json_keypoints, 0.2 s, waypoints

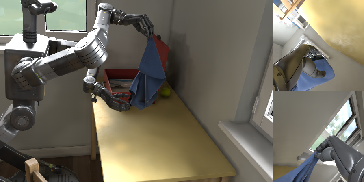R 564 -162 532, 62 -26 -74, 69 -28 67, 0, tips 14 39 125, 22 49 125, 3 49 126, -12 47 122, -28 48 110. L 489 -114 163, 100 -8 -1, 8 94 35, 69, tips 15 -5 124, 21 -89 125, 4 -89 125, -13 -89 121, -28 -91 109. Base. Camera 225 -1331 818, 22 88 -43, 97 -21 8
{"right": {"points": [489.5, -131.4, 620.7, 556.8, -159.6, 525.0, 570.6, -165.2, 538.4], "thumb": [14.3, 38.6, 125.3], "index": [22.0, 49.1, 125.2], "middle": [2.6, 48.6, 126.1], "ring": [-12.2, 46.7, 122.0], "little": [-28.0, 48.4, 109.6]}, "left": {"points": [369.2, -104.4, 164.4, 492.3, -72.4, 178.6, 485.4, -155.4, 147.9], "thumb": [14.6, -5.0, 124.3], "index": [21.2, -88.7, 125.4], "middle": [4.1, -88.8, 125.2], "ring": [-12.9, -89.2, 121.2], "little": [-27.9, -90.9, 108.6]}, "base": [0.0, 0.0, 0.000]}

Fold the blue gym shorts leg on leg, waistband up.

{"right": {"points": [489.1, -131.6, 621.1, 556.6, -159.7, 525.4, 570.3, -165.3, 538.9], "thumb": [18.3, 68.3, 112.6], "index": [19.1, 33.3, 118.3], "middle": [4.4, 40.8, 122.0], "ring": [-12.2, 46.7, 122.1], "little": [-27.9, 48.4, 109.6]}, "left": {"points": [385.8, -106.2, 164.3, 508.8, -73.9, 179.2, 502.1, -157.5, 148.9], "thumb": [14.7, -5.5, 124.2], "index": [21.1, -88.6, 125.4], "middle": [4.1, -88.6, 125.2], "ring": [-12.8, -88.7, 121.2], "little": [-27.9, -91.1, 108.8]}}
